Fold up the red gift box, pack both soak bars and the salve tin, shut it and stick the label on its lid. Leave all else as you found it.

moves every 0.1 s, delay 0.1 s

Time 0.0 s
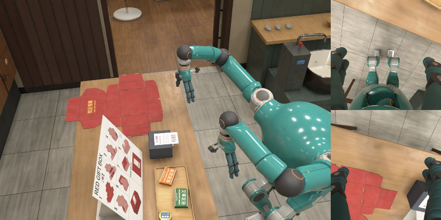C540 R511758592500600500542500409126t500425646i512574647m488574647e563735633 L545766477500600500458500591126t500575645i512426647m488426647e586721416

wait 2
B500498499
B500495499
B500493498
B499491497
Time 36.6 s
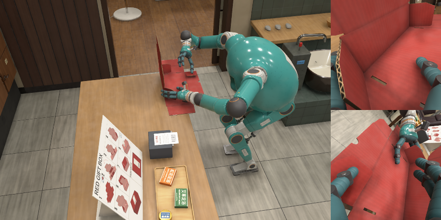C540 R519781685497545411443426465098t500443645i512558646m488557646e547801790 L494796642433525570574523563106t500562645i512439647m488439647e568748544

R502478535488499502500
R505486533486499506500 Lt500502500
R509496527485498510500t500499500
R512502524485498512500e538544482
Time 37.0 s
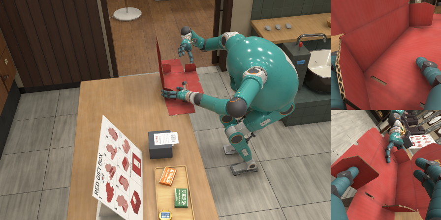C540 R520774699495528404448417479098t500443645i512558646m488557646e559808793 L494796642433525570574523563106t500562645i512439646m488439647e568748544

R512506522485498511500
R509518516488498509500 Li500505501
R505531509492498507500
R502537500496499503500
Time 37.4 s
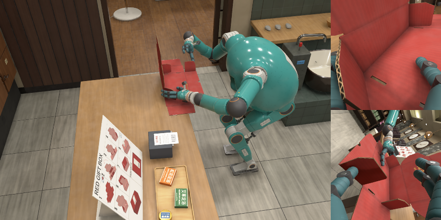C540 R525779707495507400461408495099t500442645i512558646m488557646e576825785 L494796642433525570574523563106t500562646i512439646m488439647e568748544

R500535490
R500519477
R501501470500500497500 Li500505501
R497484479500501491500
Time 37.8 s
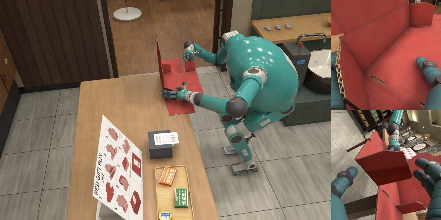C540 R525790701495505400462408498099t500442645i512558646m488557646e585833778 L494796642433525570574523563106t500562646i512439646m488439647e568748544

R491475494499502485500
R485475502498502482500 Li500505501
R481479503498502481500
R478484502498501481500t500506501
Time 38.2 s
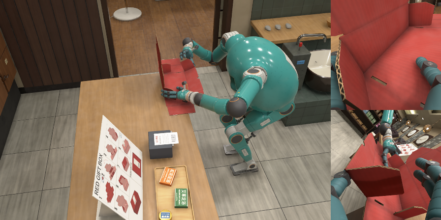C540 R521781698494505400442418499104t500436644i512558646m488557646e575829781 L493795642433524570574522563106t500562646i512439646m488439647e568748544

R476488502497501481500t500508501
R474493502497502481500t500509502 L501509499
R475496502498502483500t500510502 Li500506501
R489499501499501492500t500510502
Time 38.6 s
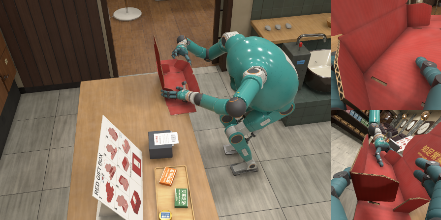C540 R511776698494503400422437502104t500437645i512558646m488557646e566823783 L493796642432524569574522564106t500562646i512438646m488439647e568748544

R504500501500500503500t500510502
R517503501501500512500t500510501
R523505502502499517500t500508501 Lt500503499
R524508506502499519500
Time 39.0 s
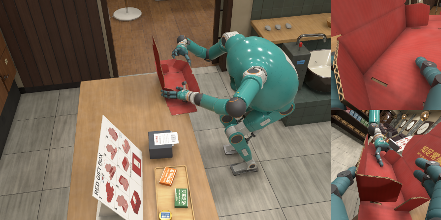C540 R514777699494504400427432502097t500444646i512558646m488557646e567823783 L493796642432524569573522564106t500562646i512438646m488439647e568748544

R520509511502499517500
R512507521502499511500t500502500e519508498 Li500507502
R504504527501499505500t500500499e512503502
R500502519500499502500t500498499
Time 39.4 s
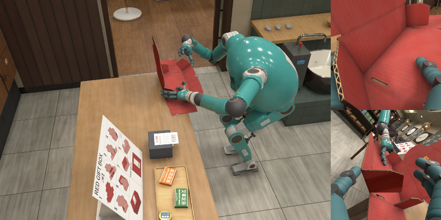C540 R521780706494505400443418500093t500447646i512558646m488557646e576828782 L493796642432524569573523564106t500562646i512438646m488439647e567748544

R500501507t500495499
Rt500495500
R499501500 Li500508501
Rt500501500i500496500m500497500
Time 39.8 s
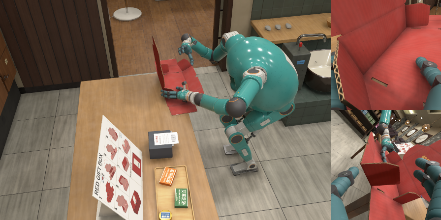C540 R521780709495504400443418500098t500443646i512558646m488557646e577828783 L493796642432524569573522564106t500562646i512439647m488439647e568748544

R496498500500499497500t500507501i500495501m500495501
R493496501501498495500t500504500i500496500m500496500
R492495502501498494500t500503500i500496500m500496500
R492495501500498494500i500496500m500496500
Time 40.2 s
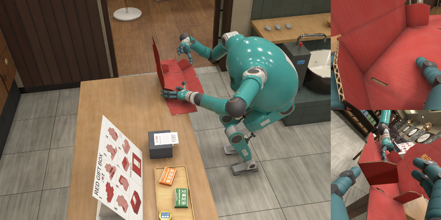C540 R519779710497506400440420498090t500447646i512553647m488553647e575826784 L493796642432524569573522564106t500562645i512439647m488439647e568748544

R492495501500497494500i500495500m500495500
R492495501500497494500t500505500i500495500m500495500
R493495501500498494500t500503500i500495500m500495500
R496493501500498495500t500503500i500495500m500495500
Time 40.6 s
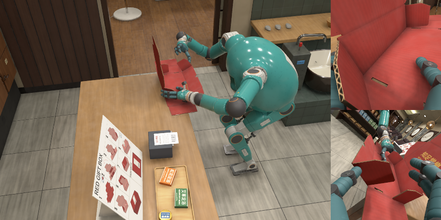C540 R516777710501506400433426495082t500450646i512548647m488548647e569823786 L493796642432524569573522564106t500562645i512439647m488439647e568748544

R506490497500498496500t500502500i500495500m500495500
R515488492500499497500t500503500
R514492482t500503500m500498500 Lt500502499
R505497475500500498500t500504500 Li500507501
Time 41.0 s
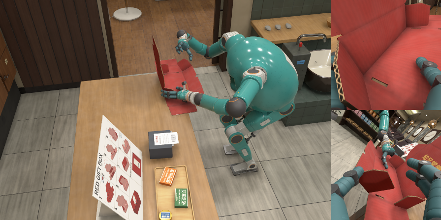C540 R519772708504506400429430493074t500452646i512543647m488543647e567820787 L493796642432524569573523564106t500562645i512439647m488439647e568748544

R489501478500499494500t500501500i500498500m500498500
R476502486500499489500t500507500i500493500m500493500
R472500493501500484500t500502500i500500501m500501500
R472499495501500482500i500502500m500502500
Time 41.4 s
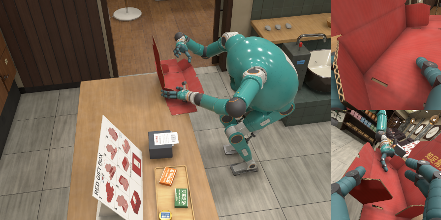C540 R514772700506506400421439492066t500457646i512540647m488540647e561819785 L493796642432524569573522564106t500562645i512439646m488439647e567748544

R471502496501500481500
R471506496502500481500 Lt500502500
R473509497502500483500
R475512497502500484500
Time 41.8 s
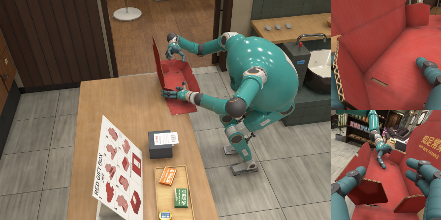C540 R503773698509506401407464489070t500456646i512543647m488543647e552813785 L493796642432524569573523564106t500562645i512439646m488439647e567748544

R479514497502501486500t500500499
R482515497501501488500
R484516498501500489500 Li500507502
R486516498501500490500t500498500
